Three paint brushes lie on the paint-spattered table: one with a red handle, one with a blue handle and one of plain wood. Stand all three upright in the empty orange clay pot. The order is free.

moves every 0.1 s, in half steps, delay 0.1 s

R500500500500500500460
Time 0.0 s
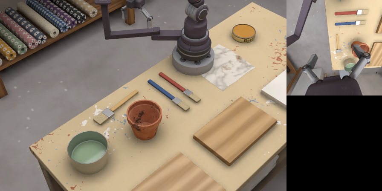C547 R486704525501600496580497441092e528667545

R502506500502492498460
R504514500505480493460
R508528499509462489500
R510542499514446483460
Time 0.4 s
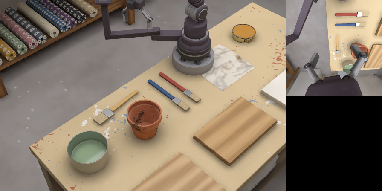C547 R487705525503600498584496446082e527667545

R514554499516428478466
R516564499516416474500
R518572498511406471500
R520576498507404469500
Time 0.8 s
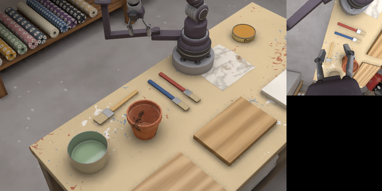C547 R489714525513599510598489482046e525669543

R520580498499402468500
R522582498491404467500
R524586494481406466500
R525592492469410467500
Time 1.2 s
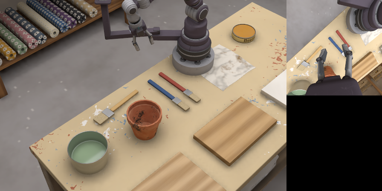C547 R492727525523595520589472535044e522671540

R531598485455420468500
R534604481441436469500e457522514
R540604474429462470500e451528517
R541600470421492473500e445536517
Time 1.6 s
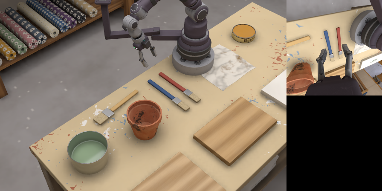C547 R497744523533594508559472576044e516674540

R539582468423520475500e446540519
R532564473434538478500e451542517
R524544478452544482500e459538514
R515530485466540485500e471532509
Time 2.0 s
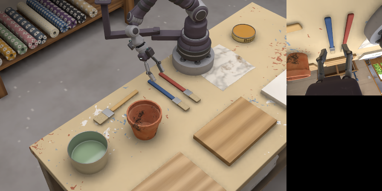C547 R503757518545584468563495577044e507680543

R509518491481530490500e480522506
R504510496
hold
hold
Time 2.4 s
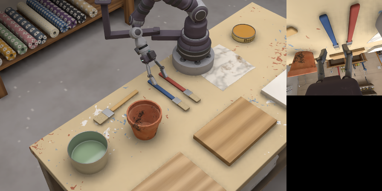C547 R505760516543577452575500566044e503684544

hold
R505518493
R513534487e490526475
R516548480498500500500e487538463
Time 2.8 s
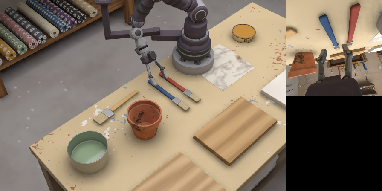C547 R505762516543577452575500566044e503685544

R518550480e488542459
R515542485e491536467
R511530489e496528476
R505518493
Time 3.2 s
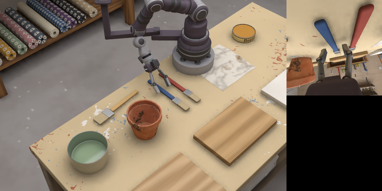C547 R508769513543576452575500566044e501691538

hold
hold
R500500500500500500460
R500500502500500500460
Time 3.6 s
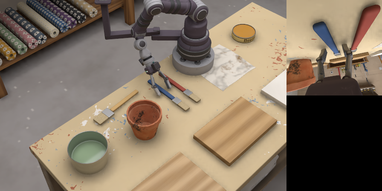C547 R508771512543576451575500566044e501693536

R500500502500500500460
R500500500500500500462
hold
hold
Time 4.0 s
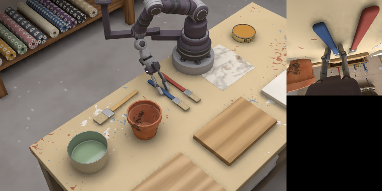C547 R508771512543576451575500566018e501693537

R500500500
hold
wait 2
R498482502
R496462502500498502500
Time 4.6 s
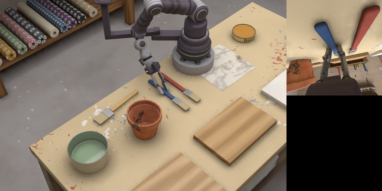C547 R508771512543576451575500566016e501693537

R491444491489484509500
R486434475476468518500
R482428455459448530500
R479426442450438541500
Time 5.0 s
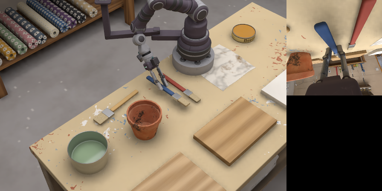C547 R507764511543576451570506571016e503688537

R478424434444432549500
R478422432443432554500
R477420430443432558500
R477420430445436559500
